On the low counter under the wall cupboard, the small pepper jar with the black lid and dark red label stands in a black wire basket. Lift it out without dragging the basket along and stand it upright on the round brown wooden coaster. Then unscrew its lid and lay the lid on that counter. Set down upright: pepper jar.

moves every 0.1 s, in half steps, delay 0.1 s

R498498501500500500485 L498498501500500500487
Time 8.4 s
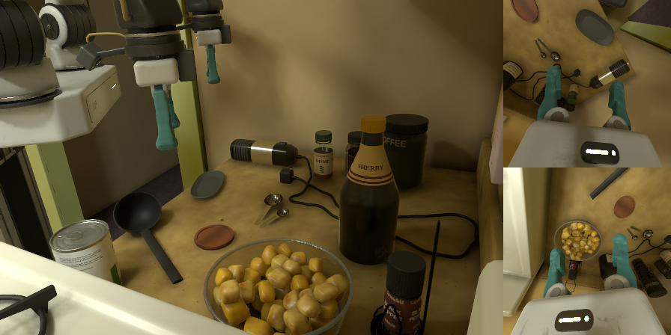C523 R472541368500600500485500599072e417442400 L478539456500600500485500599072e417448487

R503502501501506497500 L501502502499506498500
R510506503503512497500 L508510499500514494500
R522514502504526494500 L517522494501530487500
R536524499508542488500 L527534488500548478500
R546530498511556485500 L534544483501564474500
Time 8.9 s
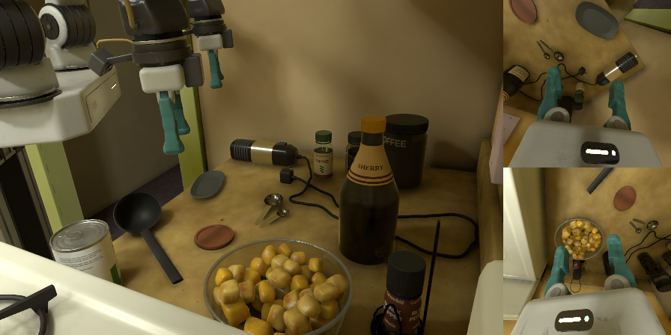C523 R477544367505600503504496600057e421444397 L482543454508600500506500600061e419449486

R552530497514564486500 L538548477501572470500
R557528498516568485500 L534548472503576469500
R558524495518570485500 L529544468505578468500
R557520492518570487500 L523540466505578468500
R554520490518568487500 L518540461504578466500
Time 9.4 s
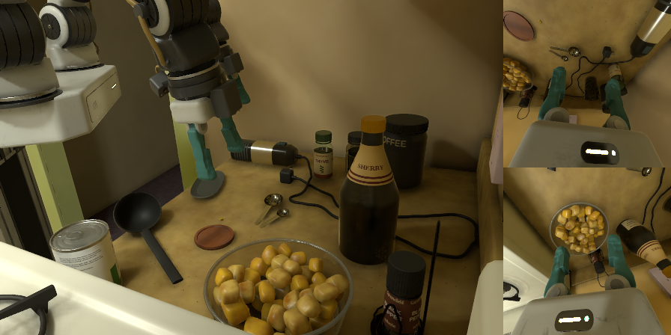C523 R490551366519598510553482583057e428449393 L490554448529595492560489579059e424453484

R553518489521568488500 L512538457504580466500
R553516487521568488500 L504536454507578467500
R552514485524568489500 L495534453506578466500
R549514484524568489500 L485532450504578466500
R549512482524568491500 L474530448503580469500
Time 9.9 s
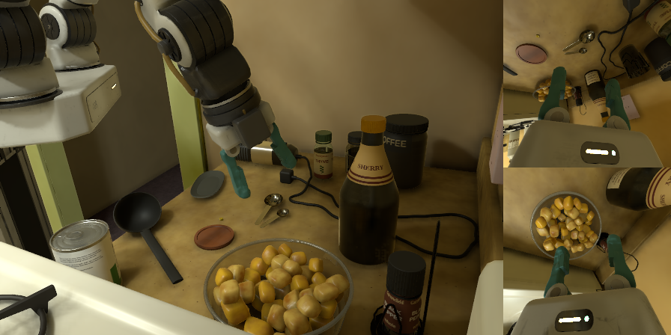C523 R504556362534593513587464534057e436455388 L492564436542586471590463522059e429459480

R546512481526568490500 L465530447501580470500
R544510479526566490500 L460528449500576466500
R543510478529566491500 L455524453499576464500
R540508476529566491500 L456520457500572460500
R538508477529566491500 L460516462498568454500
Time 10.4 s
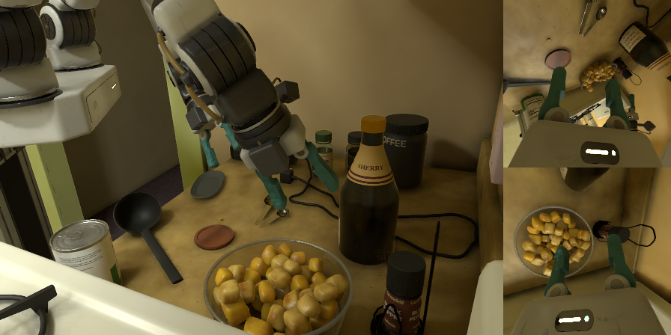C523 R518560356548587510583458464057e443464384 L482573421536573442564436459059e430466470

R538508477531566491500 L465510468497564448500
R536508476531566491500 L469504473499558441500
R531508475531566491500 L473500478500554436500
R529510474533564490500 L476498481500550432500
R528510472534564489500 L478494487499544430500
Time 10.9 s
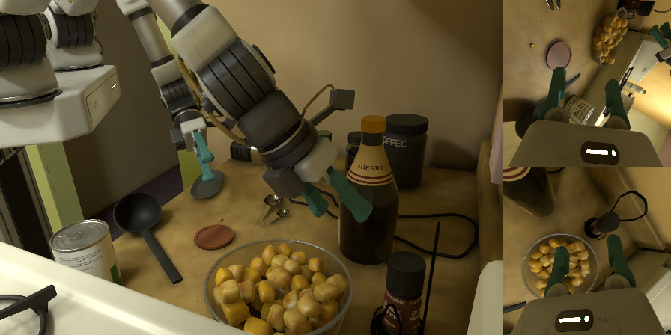C523 R526563350557582503549469419057e446469383 L475574415534556425504419441059e428472461

R526510471534564489500 L481490490500540427500
R521508475533560490500 L483486496502534425500
R515508477531554491500 L485484499503530422500
R513504482525544493500 L487484505504524419500
R507502489517530494500 L488484509506518419500
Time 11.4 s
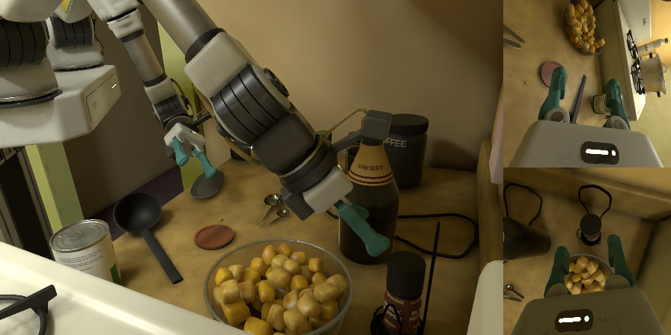C523 R533567343563578495496496400057e450476381 L471571413539532413432447450059e423481451

R502498495507516497500 L489486511509512422500
L490490514511508427500
R499498503 L491496516509504443500
R499498503499500498500 L494500513507500461500
L496500508505498479500e487516488
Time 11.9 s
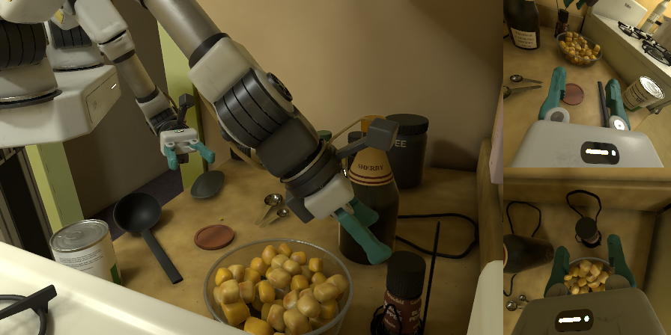C523 R533567342564577493489500401057e451477381 L469569416546515412412496453059e419489445

L497500503
hold
hold
hold
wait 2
R494496502 L495496504
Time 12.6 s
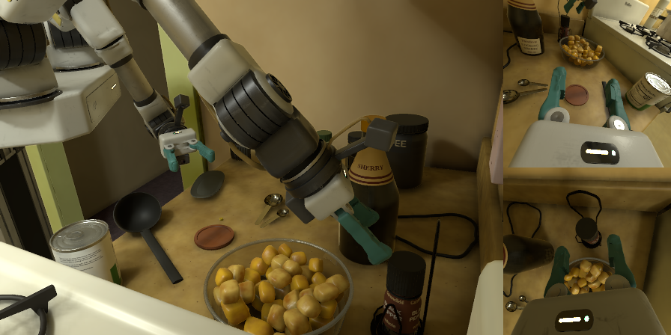C523 R533567342564577493489500401057e451477381 L469569416547514413412500453059e418490444

hold
hold
hold
R501500502
R504508500
R511520500 L498498501
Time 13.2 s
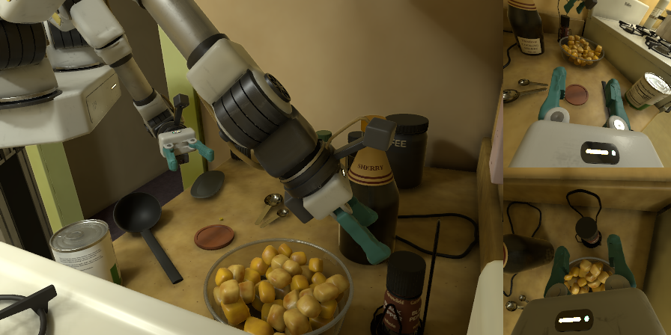C523 R533567342564577493489500401057e450477381 L469569417547514413412500453059e417490444

R517528500
R521534499
R523534498
R523532498
R521526499
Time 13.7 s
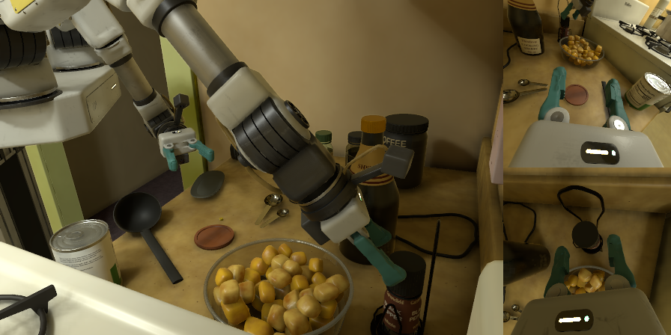C523 R538575341564577493489500401057e455486380 L469569416547514413412500453059e417490444

R519522499
R515516499
R509510501
R505506502
hold
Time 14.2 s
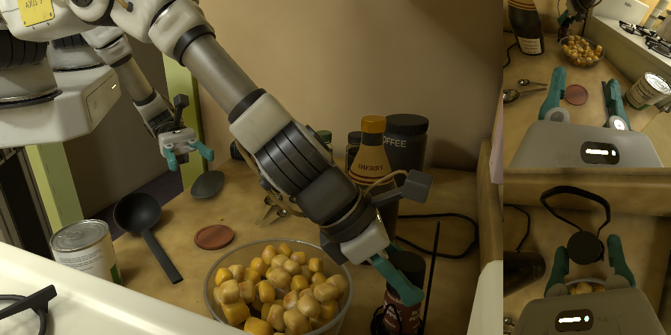C523 R543581341564577493489500401057e458495381 L469569416547514413412500453059e417490444

hold
hold
hold
R498496501500500500460
R498496501500500500460
R496496501500500500460
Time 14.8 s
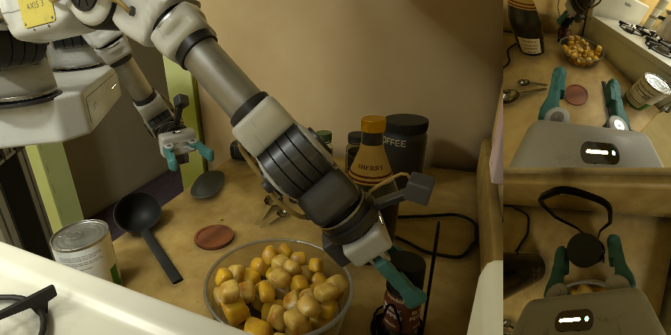C523 R544581341564577493489500401057e458496381 L469569416547514413412500453059e417490444

hold
R496498501500500500460
R499498503500500500490
R499498503500500500490
R497498503500500500490
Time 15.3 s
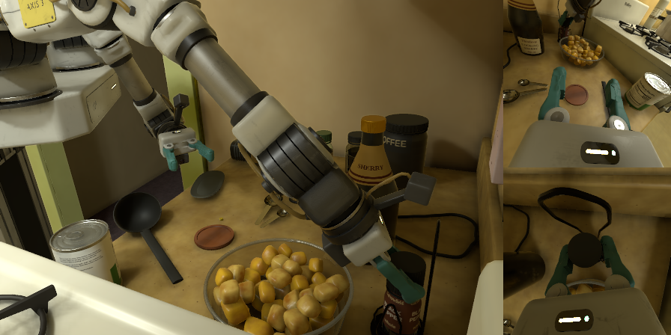C523 R544581341564577493489500401039e458496381 L469569416547514413412500453059e417490444

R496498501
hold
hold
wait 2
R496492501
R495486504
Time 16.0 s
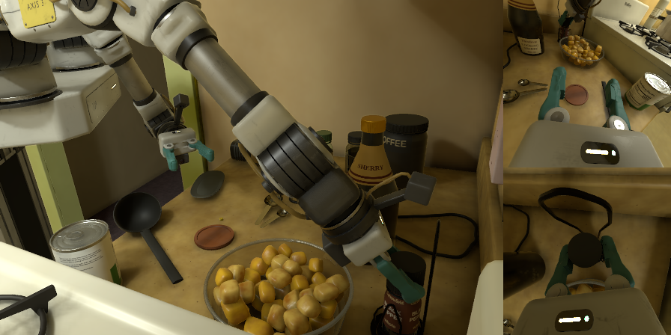C523 R543581341563577493489500401039e458496381 L469569416547514413412500453059e417490444

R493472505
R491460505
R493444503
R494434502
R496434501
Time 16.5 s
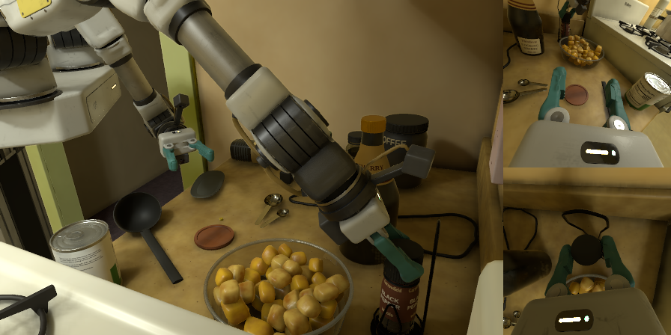C523 R542572341564577493489500401041e457489382 L469569416547514413412500453059e417490444

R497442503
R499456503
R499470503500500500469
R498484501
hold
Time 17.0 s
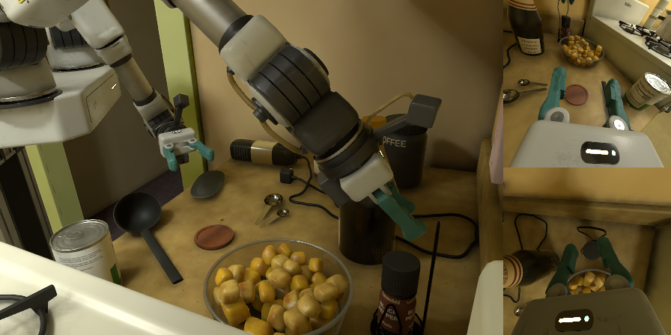C523 R542561341564577493488500401029e455481386 L469569416547514413412500453059e417490444

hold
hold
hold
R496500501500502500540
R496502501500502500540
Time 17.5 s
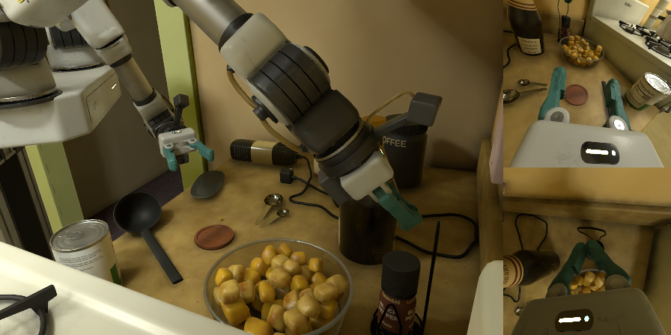C523 R542561341564577493488500401000e455480386 L469569416547514413412500453059e417490444

R498510501500504500540
R498516501500506500540
R498518501499508498540
R498518501499508498523
R497520499500510500500
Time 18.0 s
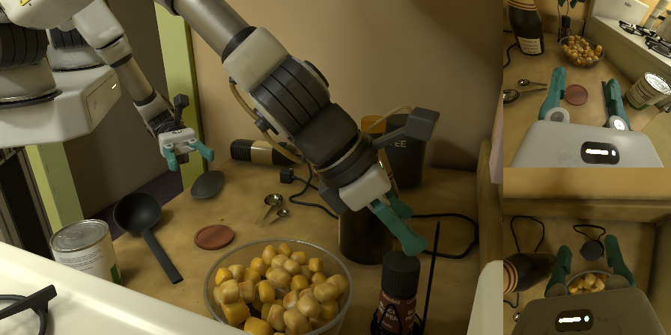C523 R542566341563577489483500401057e456483386 L469569416547514413412500453059e417490444

R498522501498510501500
R500524500497508499500
R500530500500506500500
R500536500
R500540500
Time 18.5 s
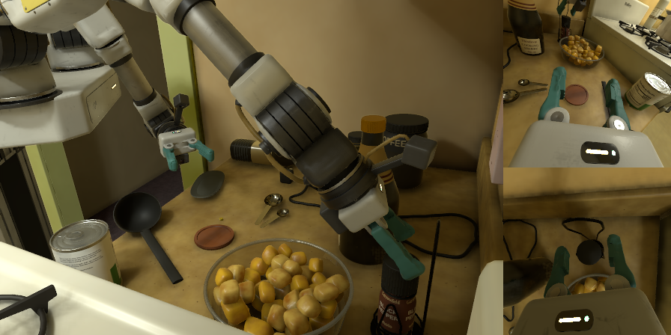C523 R543574340562577485477500403057e458488386 L469569416547514413412500453059e417490444

R500538500
R501532502499500498500
R499520503
R498512501
hold
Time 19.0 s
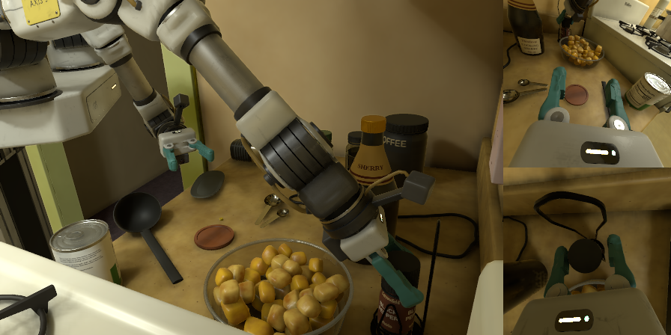C523 R544582340562577485477500403057e459495383 L469569416547514413412500453059e417490444

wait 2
R496496501500500500460
R496498501500500500460
R497498503500500500460
hold
R499496503500500500460
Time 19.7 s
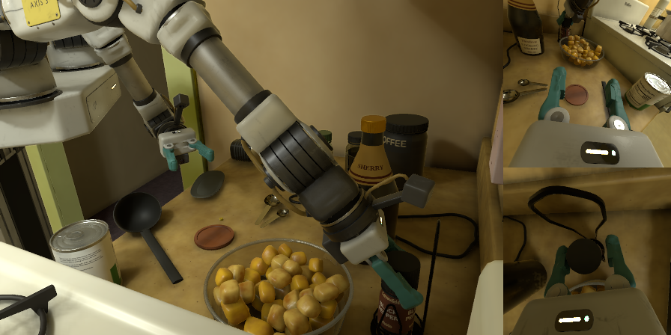C523 R544582340562577485477500403038e459495384 L469569416547514413412500453059e417490444

R498496501500500500490
R496496501500500500490
R496496501499500498490
hold
hold
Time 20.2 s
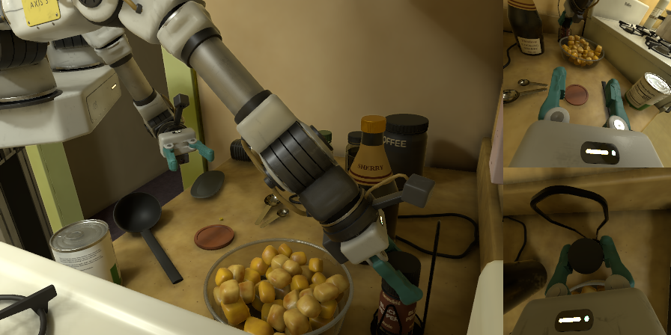C523 R544582340563576485477500403038e459495383 L469569416547514413412500453059e417490444

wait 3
R496492501
R496486501
R494472502
R495460504
R495444504
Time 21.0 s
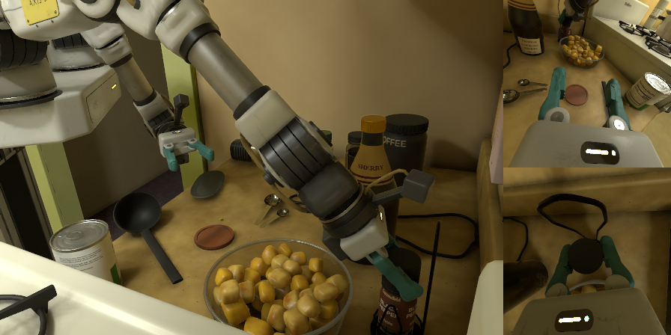C523 R543580340563576485477500403038e458493383 L469569416547514413412500453059e417490444

R497436503
R496432501
R499438503
R498454501
R498468501
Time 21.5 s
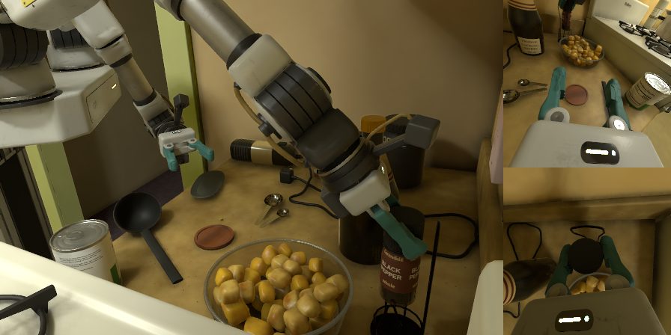C523 R543564340563576485477500403038e457482388 L469569416547514413412500453059e417490444

R496484501
hold
hold
hold
R489490511500496500500
R480484520500492500500
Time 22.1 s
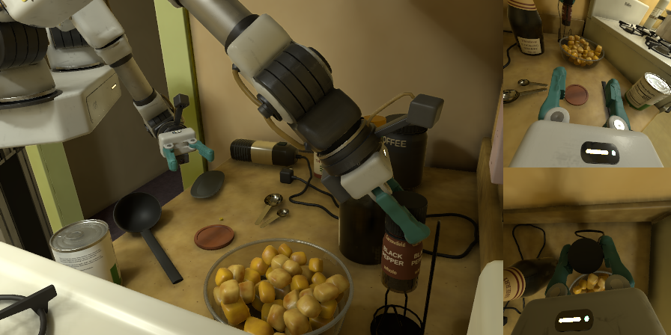C523 R543561340563576485477500403038e457481388 L469569416547514413412500453059e417490444

R462474536500486500500
R449470551500478500500
R437472564500472500500
R429480572501468502500
R424488576501466502500
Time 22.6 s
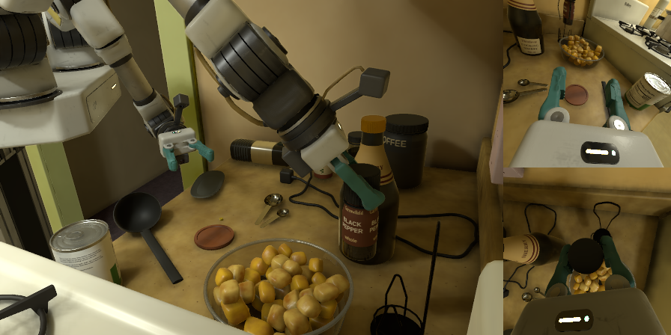C523 R530555354564576497497499400038e445464386 L469569416547514413412500453059e417490444

R423494578501464502500
R423498578500464500500
R421500579502464499500
R421500579502464499500e466470513
R421498579501464502500e471472519
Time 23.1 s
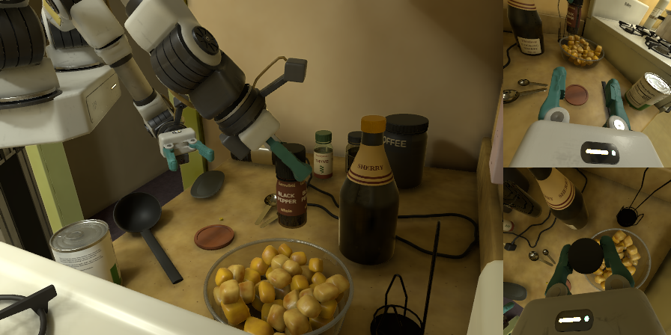C523 R510555373562576517527499404038e433454386 L469569416547514413412500453059e417490444

R423500580501466502500
R423502578501466502500
R425512573502466499500
R428524570502468499500
R435542565501470502500 L498500501
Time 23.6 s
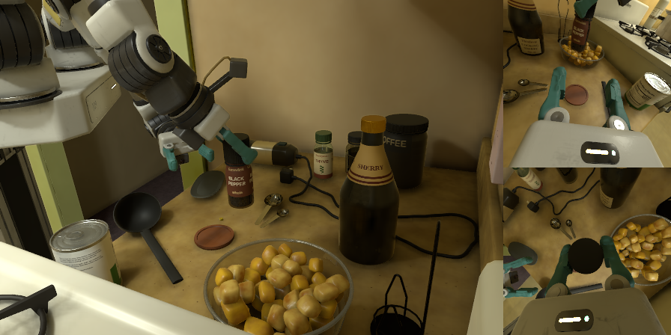C523 R491558392555576534553499415038e427449390 L469569416547514413412500453059e417490444

R439554559501474502500 L500504500
R449560551500478500500 L501514497
R458562541500482500500 L502526495
R469562526500488500500 L504542492
R482554515500494500500 L507552489e493560486
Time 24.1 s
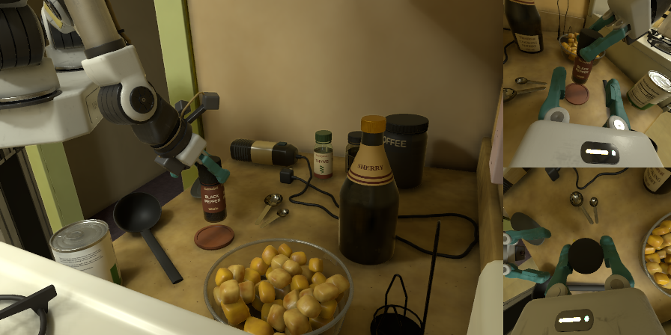C523 R480573403548577543568499426038e434458382 L470575415547514413412500453059e419495443

R492542507 L507554489e488564485
R494528502 L503550490e498556494
R496516501 L502538493e509536501
R498506501 L501522497
R498500501 L500508500
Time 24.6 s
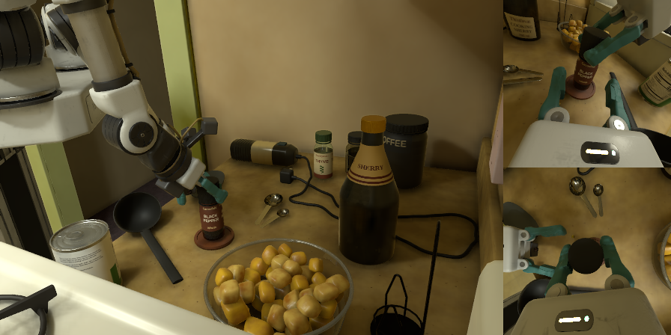C523 R479581404547577544568499427038e439464378 L471586412547514413412500453059e418506442

R498500501 L498502501
L498498501499500498500
L498498501
hold
R499500503500500500519 L501498497
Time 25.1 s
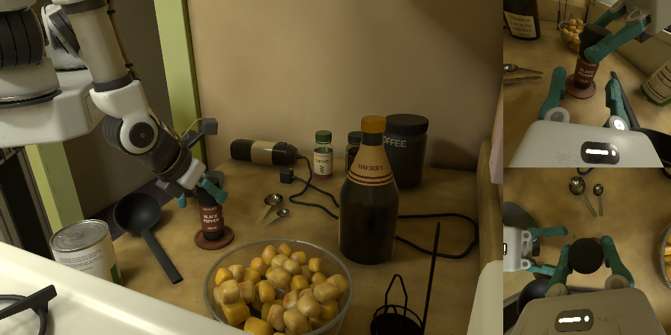C523 R479581404547577543568499427038e439464378 L471587412547514413412500453059e419508442

L504500492
L510502481
L517506470
L519508461
R498498501 L521508458
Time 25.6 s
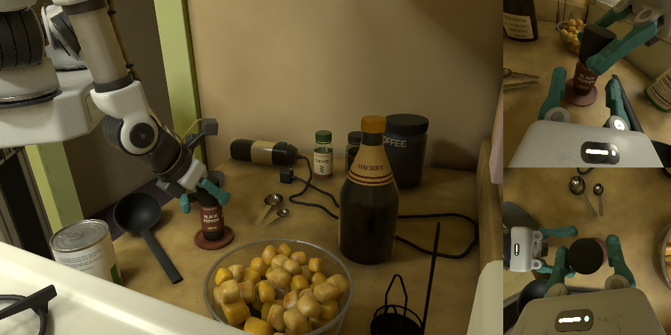C523 R479581404547577544568499427057e439464378 L475588406547513413412500453059e419510442

L519506461
R496498501 L516504468500498500500
L511502477
L505500485
L502498493
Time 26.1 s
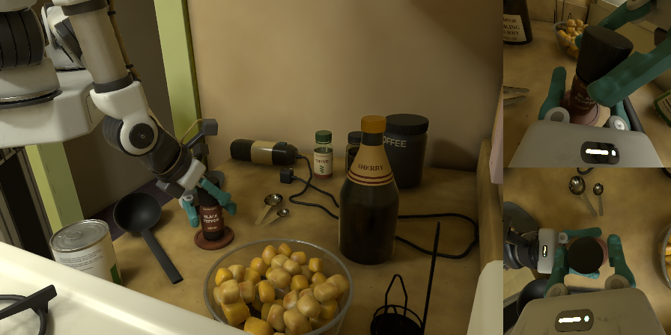C523 R479581404547577544568499427057e439464378 L479590398548513413412500452059e420512443

hold
L498498501
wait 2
R498498501498502507500 L499498503500500500460
R498498501495506515500 L499498503500500500460
R497496499492514524500 L499498503500500500460
R496496500490524531500 L498498501500500500460
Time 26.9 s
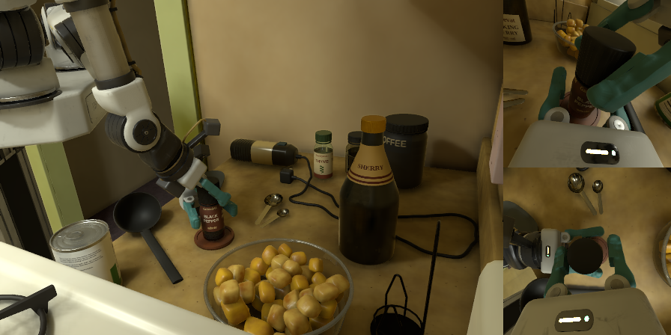C523 R479581404543581541566503425057e439462381 L480590398548514413412500452043e420512443

R494496500490534536500 L498496501500500500490
R494498500491540540500e505482537 L498496501500500500490
R495496498491546540500 L498496501500500500490
R497496497492550535500
R496496500490554531500 L497498503
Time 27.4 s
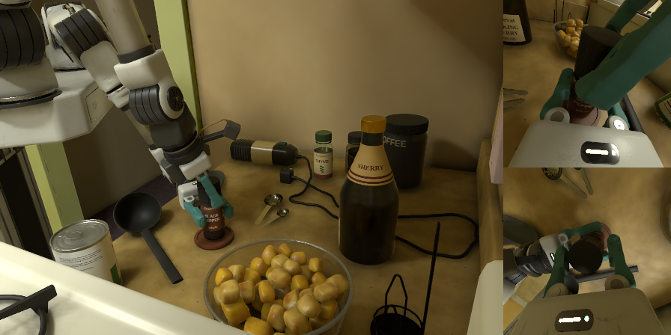C523 R478581403526593525539513409057e440458390 L480590397548514413412500452038e420512443

R496496500490556529500
R496496500489558528500
R493496498488560526500
R495496498489556521500
R496496500489548517500
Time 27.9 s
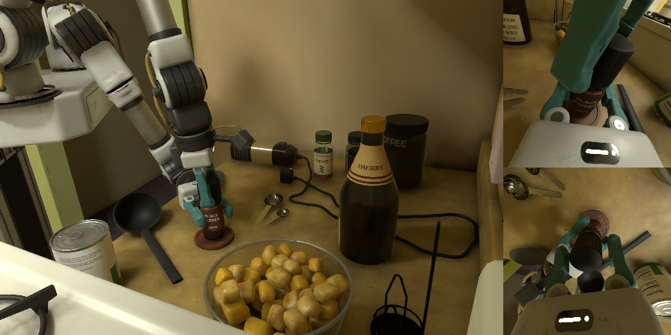C523 R478580402507599507483508402057e446458420 L479590398548514413412500452038e419512443

R496498500492536512500
R496498501495524508500
R498498501497512503500
hold
hold
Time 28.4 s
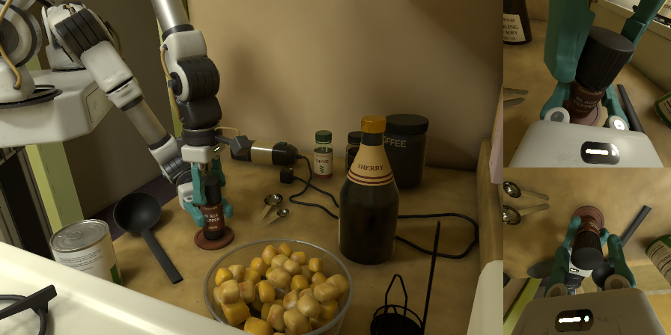C523 R477580402501600501460501408057e447460428 L479590398548514413412500452038e419512443

hold
R496498501499500503460
R496500501499500503460
R499500503498500501460
R499498503500500500500
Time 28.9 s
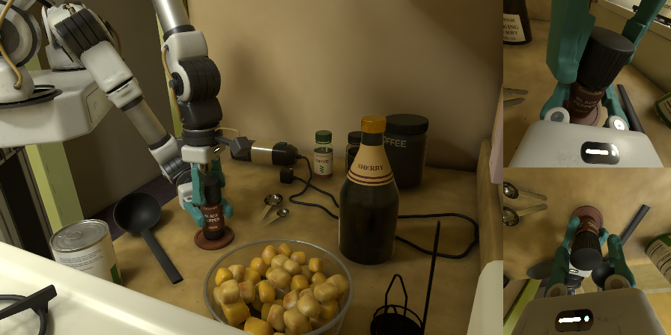C523 R477580402499600500460500408056e447461429 L479590398548514413412500452038e419512443

hold
R497498499500500500460
hold
hold
R496498501
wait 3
R498498501500492500500
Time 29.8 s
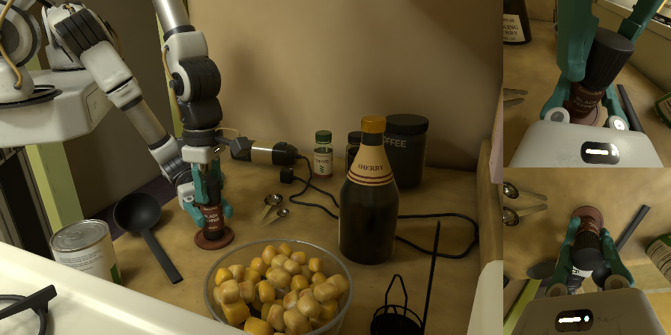C523 R477580402499600500460500408039e447461429 L479590398547514413412500452038e419512443

R498498501500480500500
R498498501500460500500
R496496501500440500500
R496496500500420500500
R496498500500404500500 L499498503
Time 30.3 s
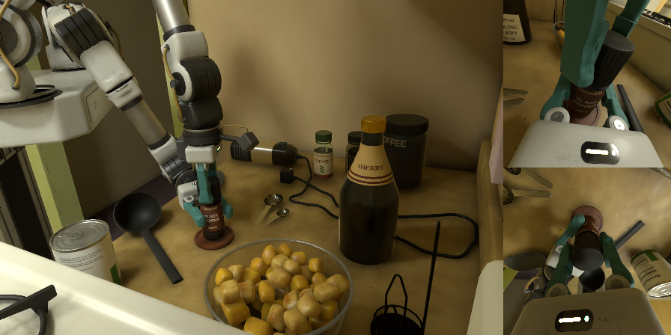C523 R477580402499600500501500400039e447459425 L479590398548514413412500452038e419512443

R497498499500396500500
R498496501500394500500
R498496501500394500500
R497496499500392500500
R497496499500392500500
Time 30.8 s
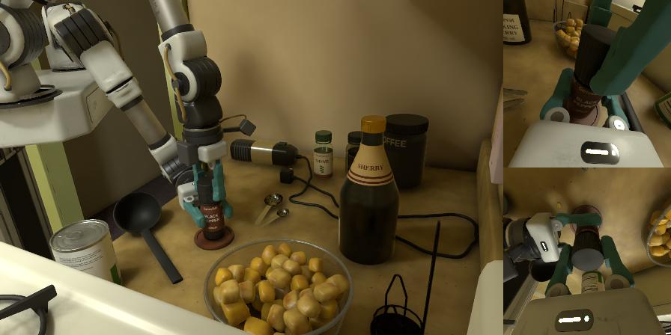C523 R477580402500600500581500442039e446457418 L479590397547514413412500452038e419512443

R497498499500394500500
R497498499497394499500
R497496499497394499500
R497496499500394500500
R499496498500392500500
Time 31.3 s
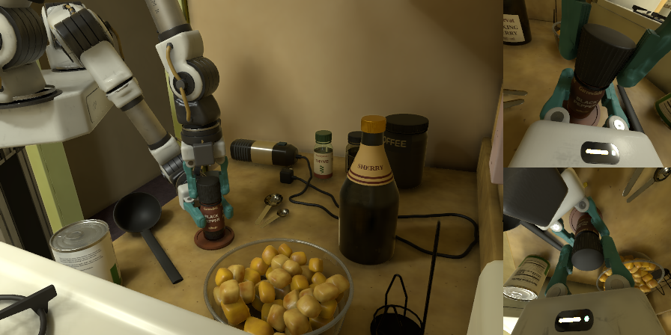C523 R477580402500600500597500523039e445456412 L480590397547514413412500452038e419512443

R499498498500392500500
R500498500498394501500
R500496500497394499500
R500496500499394498500
R497496499500392500500
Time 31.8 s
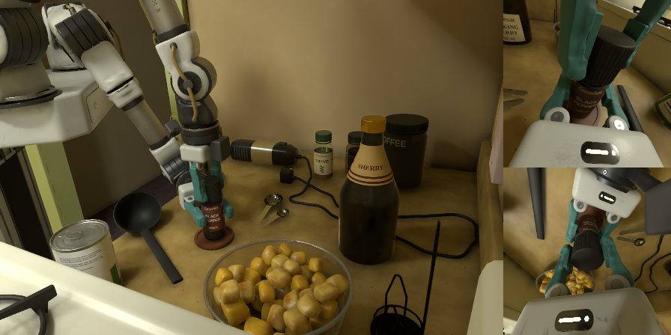C523 R477579402501600501528499596039e444456403 L480590398548514413412500452038e420512443

R499498498497392499500
R500498500497392499500
R500496500497394499500
R500496500497394499500
R500496500497394499500
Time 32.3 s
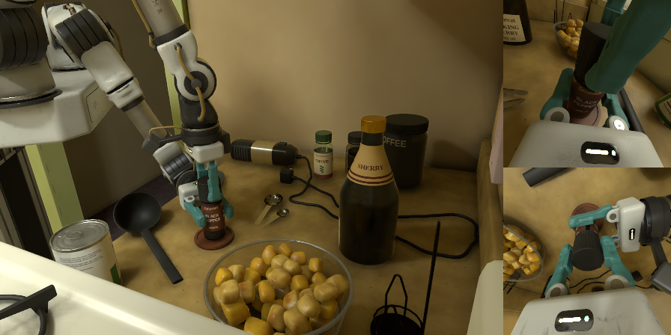C523 R477579402500600501438499578039e442457396 L480590398548514413412500452038e420512443

R500496500499394498500
R498496501499394498500
R498496501499398498500
R499498503499406498500
R499498503500432500500
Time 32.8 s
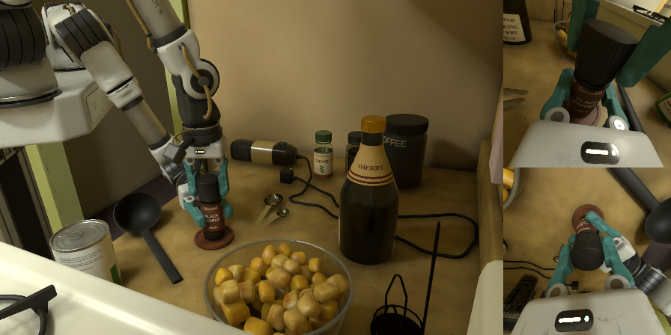C523 R477579402500600501400500498039e441459389 L480590398548514413412500452038e419512443

R498498501500460500500
R498494501500484500500
R496490501
R497488503
R497490503
